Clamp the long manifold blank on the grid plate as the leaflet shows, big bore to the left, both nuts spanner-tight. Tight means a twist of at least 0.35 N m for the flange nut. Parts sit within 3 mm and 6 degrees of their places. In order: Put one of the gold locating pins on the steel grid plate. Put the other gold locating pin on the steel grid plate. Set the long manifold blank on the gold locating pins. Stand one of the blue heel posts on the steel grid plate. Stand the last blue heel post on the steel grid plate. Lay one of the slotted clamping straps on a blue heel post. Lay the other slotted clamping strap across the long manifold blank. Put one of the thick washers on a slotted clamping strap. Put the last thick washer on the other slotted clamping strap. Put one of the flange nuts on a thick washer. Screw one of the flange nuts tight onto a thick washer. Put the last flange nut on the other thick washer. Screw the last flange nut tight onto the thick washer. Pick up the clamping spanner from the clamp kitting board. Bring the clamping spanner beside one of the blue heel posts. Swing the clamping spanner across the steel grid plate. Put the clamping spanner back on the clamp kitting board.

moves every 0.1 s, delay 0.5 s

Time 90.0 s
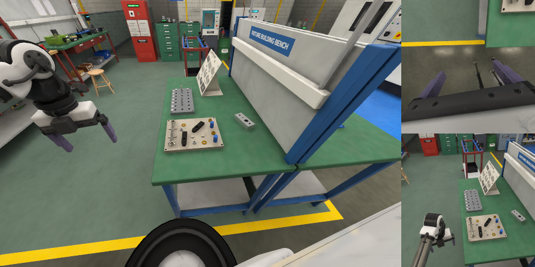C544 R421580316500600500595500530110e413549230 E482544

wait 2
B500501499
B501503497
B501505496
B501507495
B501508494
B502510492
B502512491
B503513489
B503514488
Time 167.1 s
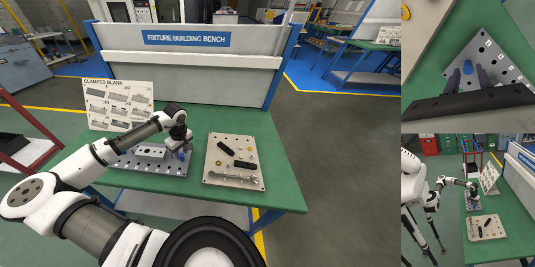C544 R481628343500600501433501426037e420576276 E508544

R556501494499490499500e526489538
R556501494500490500500e530489539
R556500494500490500500e533488538
R556500493500490499500e537489537
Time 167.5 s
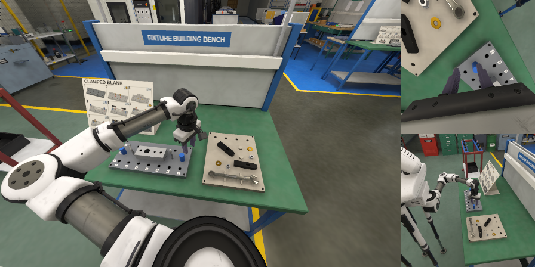C544 R494615341499600501443501418040e424568284 E508544

R556500493500491499500e539490535
R556500494500491500500e542491534
R553504495500491500500e543494531
R547510495500491500500e540497526
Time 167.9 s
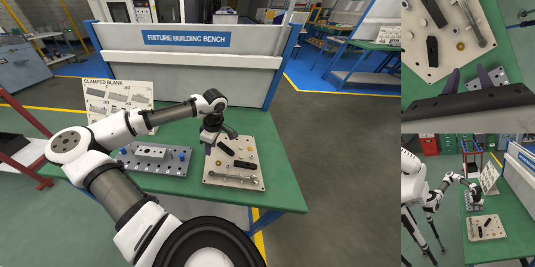C544 R517615339500600500455500411040e435563300 E508544

R535518496500493499500e530503519
R521526498e519510513
R509528499e508512507
R503524499
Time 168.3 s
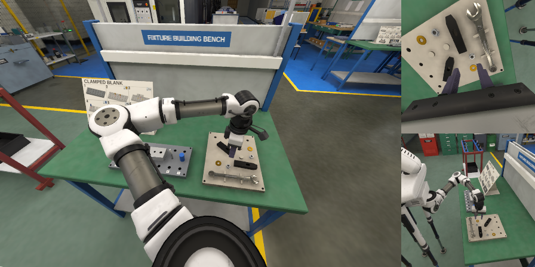C544 R540615336500600500468500405040e451559314 E508544

R500515500
R499507500500500500500
R500501500
hold
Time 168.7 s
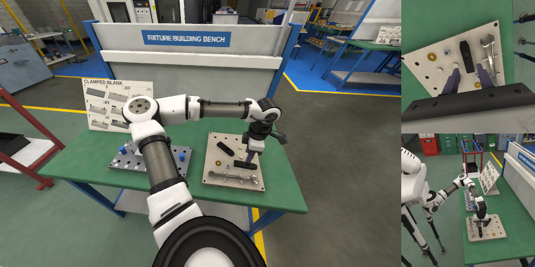C544 R555622334500600500477500403040e464559323 E508544

hold
hold
R499506501
R499513501
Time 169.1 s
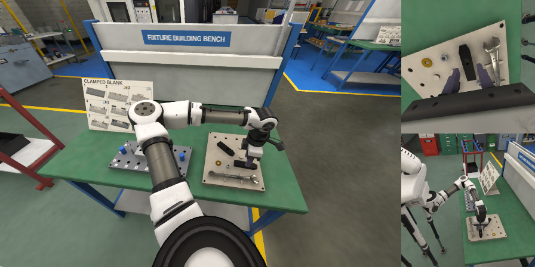C544 R555629334501600500477500403040e465562324 E508544

R499519500500499500500
R500520500
R500516500
R500511500
R500506500
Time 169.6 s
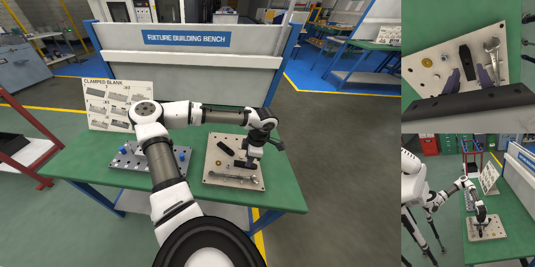C544 R555630334501600500477500403040e465563324 E508544

hold
hold
R500500500500500500460
hold
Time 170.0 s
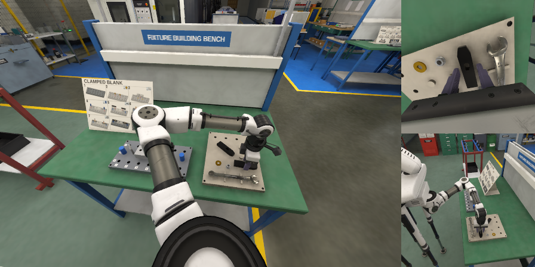C544 R555637334500600500478500402040e465567325 E508544

hold
hold
hold
hold
hold
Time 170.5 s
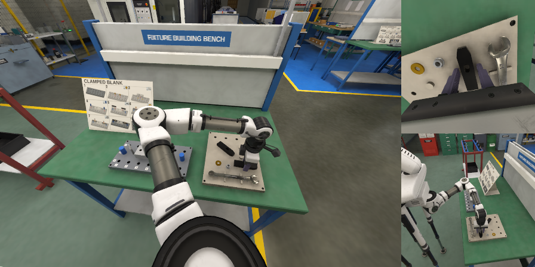C544 R555639334500600500478500402040e465568325 E508544

hold
R500492500e501492499
R500484500500498500500
R500472500501489500500
R499463500501477500500
R495458501500465500500e496471490
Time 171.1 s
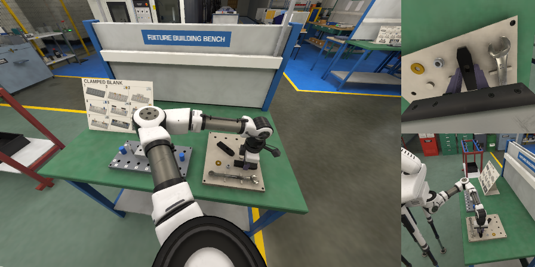C544 R555639334500600500478500402027e465568325 E508544

R490458502499457500500e492468486
R480466503499453500500
R470477503500452500500e474494482
R459489504500452500500e465502477
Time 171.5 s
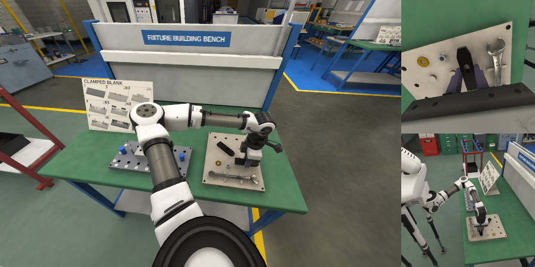C544 R555631334500600501488501401027e465564324 E508544

R452496504499452500500e461500471
R448499505499453500500e462492464
R448499505500453500500e464494462
R447499506500453501500e465507465
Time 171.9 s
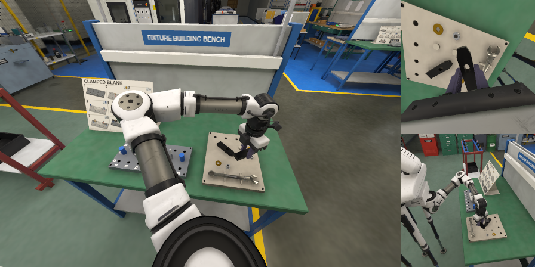C544 R549616335500600500547500412027e461553319 E508544

R447498506500452500500
R447499506500452500500
R447499506500452501500
R447499506500453501500e482490461
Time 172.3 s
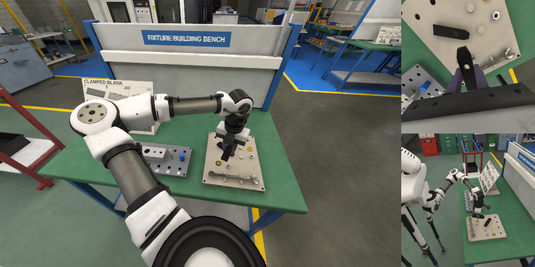C544 R530615337501600500592499461027e446552308 E508544

R447499506500453500500e482500464
R447499506500453500500e482509468
R448499506500453500500e486507471
R455500505500455500500e492497474
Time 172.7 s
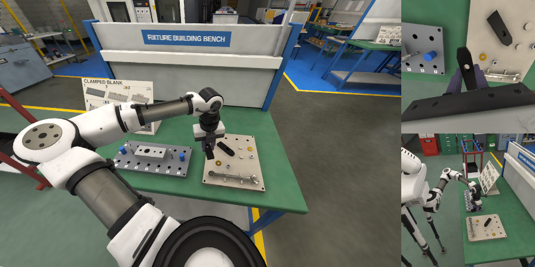C544 R508614340501600501596499528027e432554292 E508544

R464502504500460500500e496494480
R475505503500475500500e497497487
R483507502
R492505501
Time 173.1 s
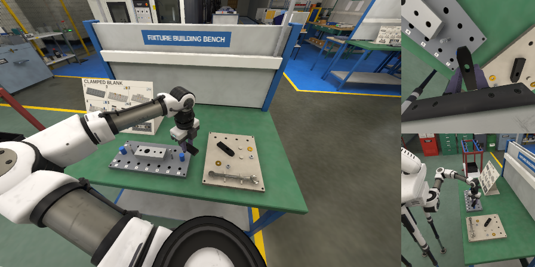C544 R486615342500600501558499582027e424554277 E508544

R497502500500500501500
hold
R501499500500500500500
hold
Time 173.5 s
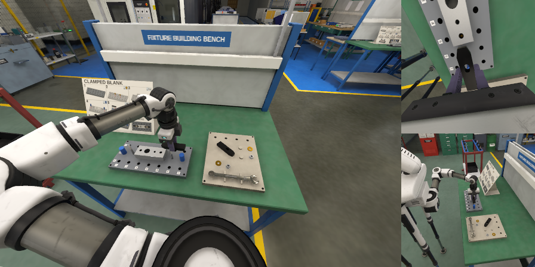C544 R473616344500600501515499599027e422553269 E508544

hold
hold
hold
R500498500
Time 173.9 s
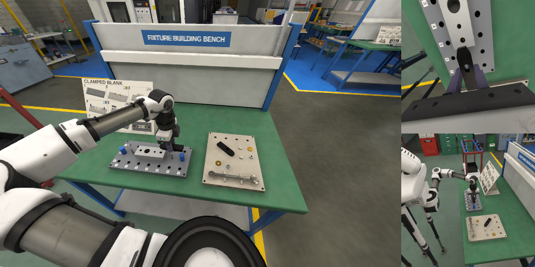C544 R471618344500600501514499599027e421554268 E508544

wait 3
R500502500
R500505500
R500506500
R500505500
R500505500
R500506500
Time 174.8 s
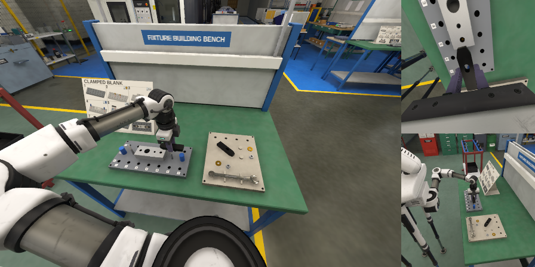C544 R471617344500600501514499599027e421554268 E508544

R500509500
R500512499
R500513499
R500511500
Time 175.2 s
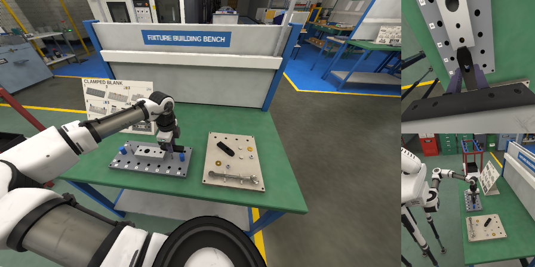C544 R471620344500600501514499599027e421555269 E508544

R500508500
R500504500
hold
hold
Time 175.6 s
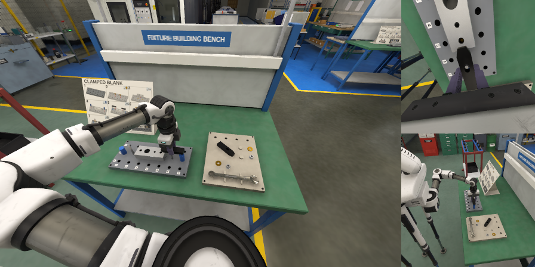C544 R471624344500600501514499599027e420558269 E508544

hold
R500501500500500500514
hold
hold
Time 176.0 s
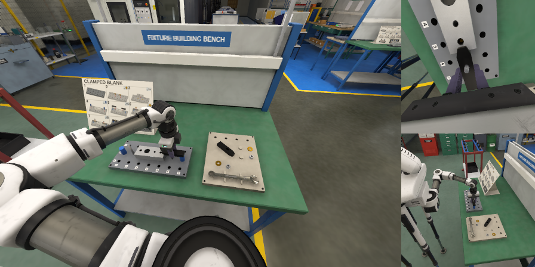C544 R471628344500600501514499599027e420560269 E508544

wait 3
R500498500
R500493500e502493500
R500486500
R501478500500501500500
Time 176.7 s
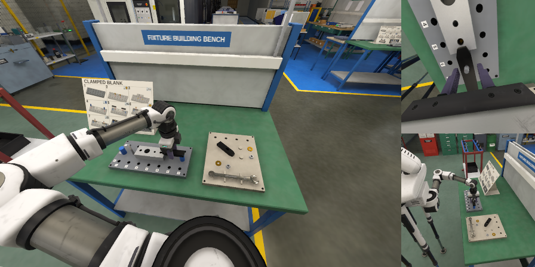C544 R471628344500600501514499599041e420560270 E508544

R505474501500504500503
R521477505500510500500
R539483509499515500500e513491529
R550491512499518500500e517493539
R553497512500517500500e520496542
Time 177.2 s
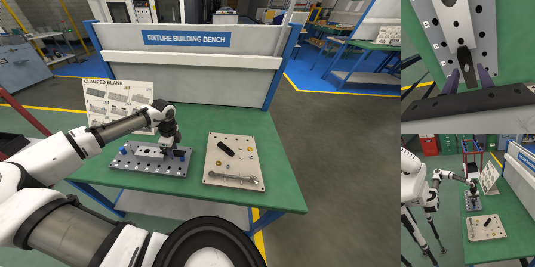C544 R471625344500600501514499599041e420558269 E508544

R554500512500517500500e522500543
R554501513500516500500e525501543
R555500513500516499500e527502542
R555500512500516499500e530502541
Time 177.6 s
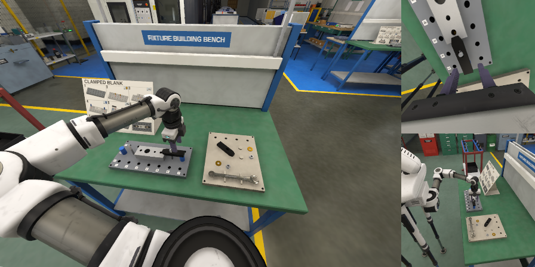C544 R479616346500600501527499596044e423554275 E508544

R554500512501517499500e534502540
R553502512501517500500e535503537
R548507511500515500500e533506533
R540514509500513500500e529510528
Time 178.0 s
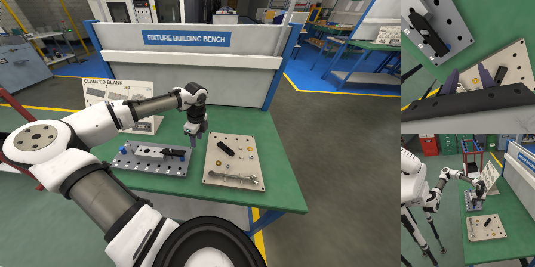C544 R501615351500600500549500587044e433553292 E508544

R526523506500508499500e518513519
R514528503
R505526501
R501519500501500500500
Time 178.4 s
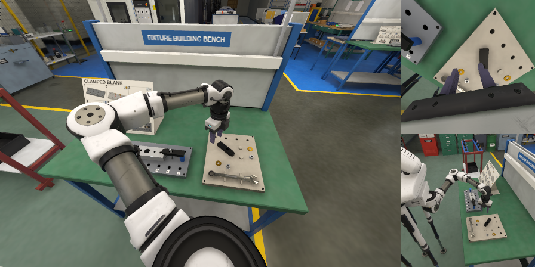C544 R524615356500600500568500573044e446554308 E508544

R500510500
hold
hold
hold
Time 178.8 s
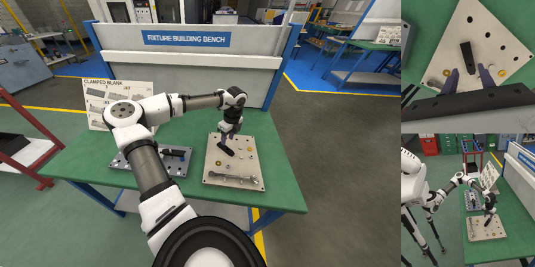C544 R536624358500600500577500564044e455559317 E508544

R499506500
R499513501
R499519501
R499521501e501507502
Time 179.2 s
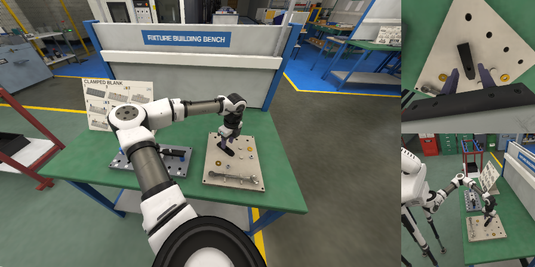C544 R536629358500600500577500564044e455562318 E508544

R499518500
R500512500
hold
hold
hold
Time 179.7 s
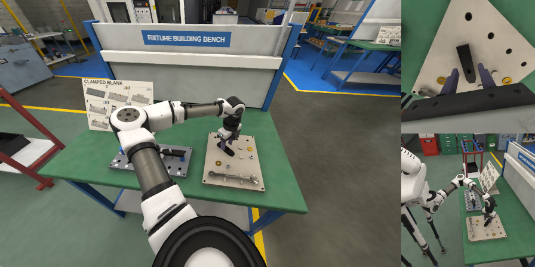C544 R536634359500600500577499564044e455564319 E508544

R500500500500500500460
R500500500500500500460
R500500500500500500460
R500500500500500500464
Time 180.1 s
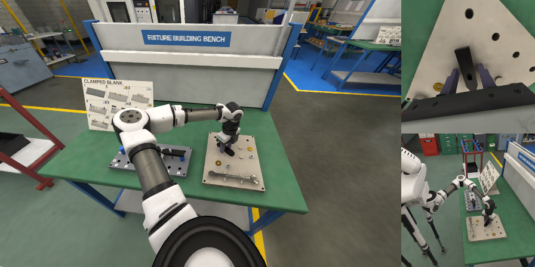C544 R536639359500600500577500564044e455566319 E508544

hold
hold
hold
hold
R500493500
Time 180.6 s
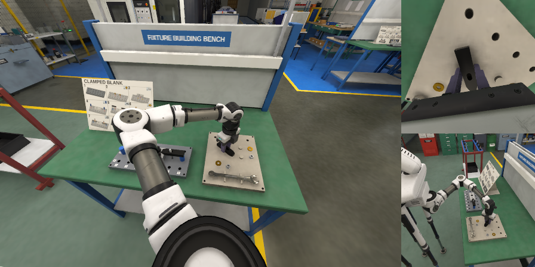C544 R536639359500600501577499564028e455566319 E508544

R500485500
R500473500500498500500
R499463500500496500500
R493454500500493500500e496475490
R483452500500491500500e490473484
R467463498500490500500e479481477
R454479497500490500500e470491471
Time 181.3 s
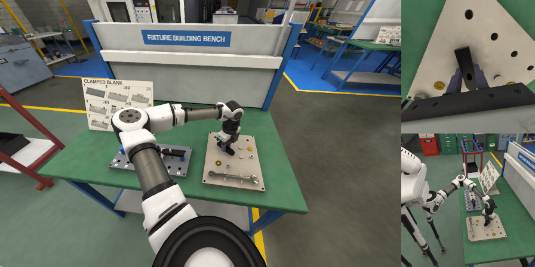C544 R536636359500600500577499564027e455565319 E508544

R445492497500490500500e466497467
R444497496500491500500e467499465
R444499496500491500500e470500465
R445499495500492501500e473501465
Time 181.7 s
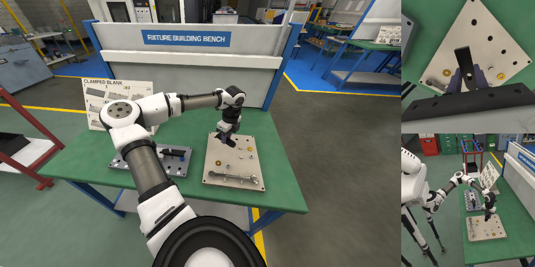C544 R533620359500600501571499571027e453556315 E508544

R445499496500492501500e476502466
R444500496500492501500e478503466
R444500496499491500500e481503467
R444499496499491500500e483503468
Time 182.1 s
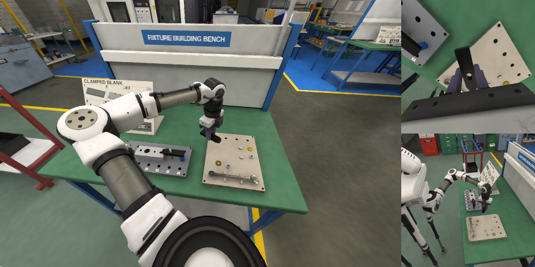C544 R512614358501600501560499580027e440554302 E508544

R444499496500491500500e486503470
R444499497500491500500e487503470
R444500496500492500500e490502473
R444499496500492501500
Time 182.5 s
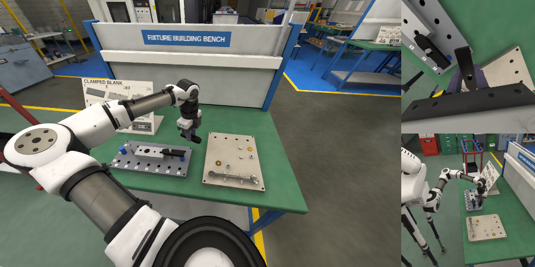C544 R489614356500600501551499586027e429555288 E508544

R444499496500491501500
R444499497500491500500
R444499497500492500500e495504483
R445499497501492501500e497501487
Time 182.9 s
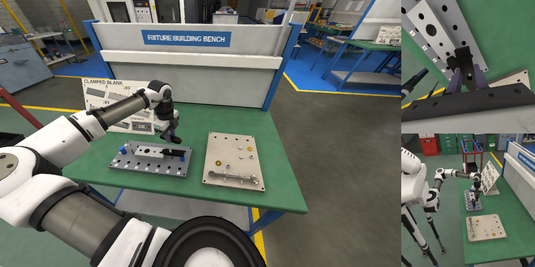C544 R466614355500600500539500592027e423557275 E508544

R448499497501491501500e498500491
R454501498500492500500e498503495
R467504499500495500500e498505498
R481507499e499504499
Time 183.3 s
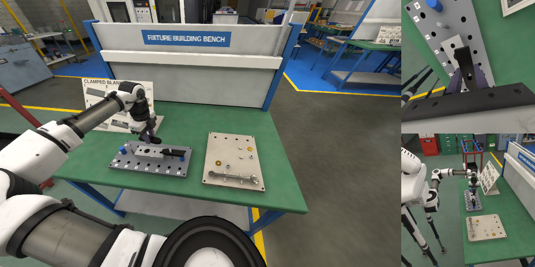C544 R443614354500600500528500596027e419559266 E508544

R493505499
R498501500
hold
hold
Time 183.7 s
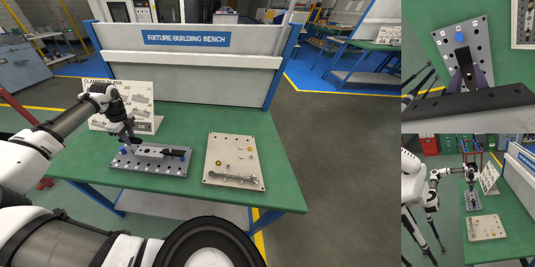C544 R422615353500600501516499599027e418560262 E508544

R500502500
R500505500
R500506499
R500505499
R500505500
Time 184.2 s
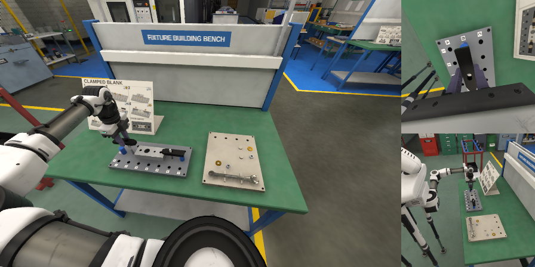C544 R416617353500600501515499599027e418561261 E508544

R500506500
R500509500
R500511499
R500512500
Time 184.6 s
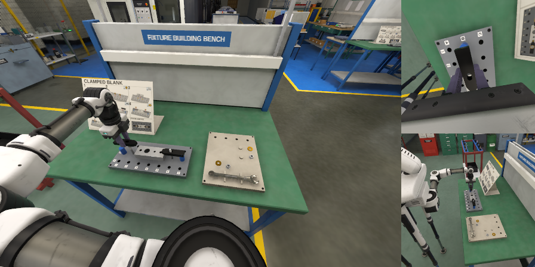C544 R416619353500600501515499599027e418562261 E508544

R500512500
R500509500
R500504500
hold
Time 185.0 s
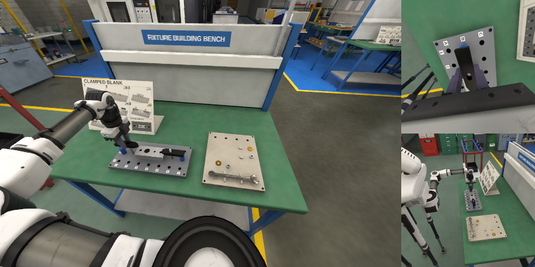C544 R416622353500600501515499599027e417564261 E508544

hold
R501500499500500500514
hold
R500500500
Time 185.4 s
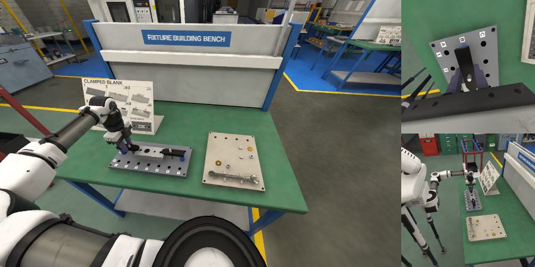C544 R416627353500600501515499599027e417567261 E508544

hold
hold
hold
R500499499
R500493500
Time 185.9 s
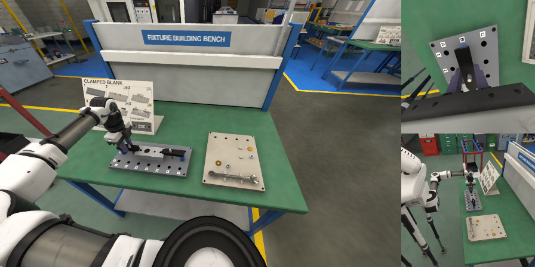C544 R416627353500600501515499599028e417567261 E508544

R501485500e502489500
R503476500
R509472499500500501503
R527477496500502500500
R545486494500503500500e502488496
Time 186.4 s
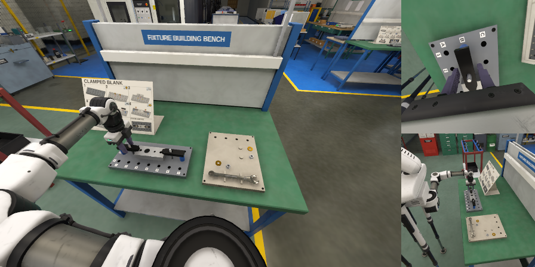C544 R416627353500600501515499599041e417567261 E508544

R556494492500503500500e502490498
R559498492499503500500e503490503
R559500492499503499500e503493506
R559500493e504494511
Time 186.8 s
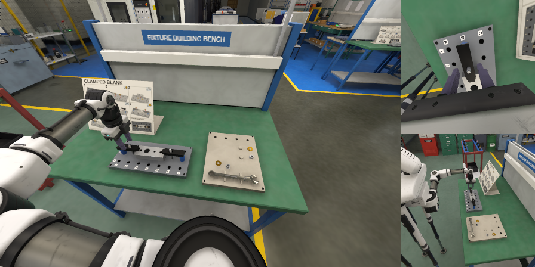C544 R418619353499600501515499599041e417562261 E508544

R559500493500502499500e504494512
R559500493500503500500e506493517
R559500493500503500500e507494521
R559500493500503499500e509493524
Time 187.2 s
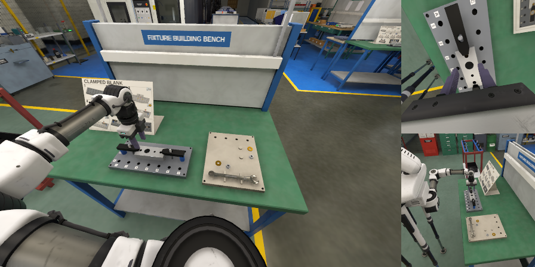C544 R438615349499600501519499598044e418558260 E508544

R559499493500503499500e511492527
R559499493e514491530
R559500493500503500500e513503535
R558500493500503499500e514512539
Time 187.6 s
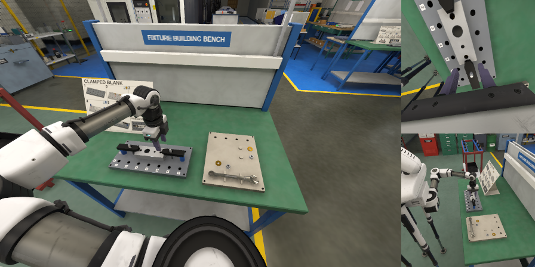C544 R463615346499600501522500598044e420555265 E508544

R558500493500503499500e519508541
R557501494500503499500e525498540
R552506495e527496537
R544514495500502500500e524500532
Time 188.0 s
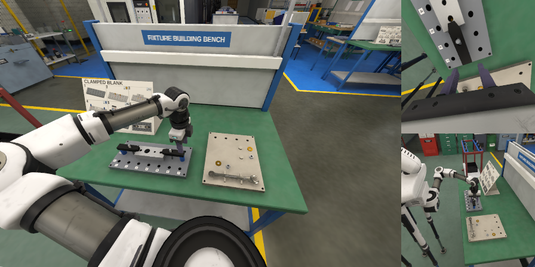C544 R487615343499600501526499597044e425552277 E508544

R529524496e516507524
R515530498e507512515
R505528499e502512508
R501521500e500510504
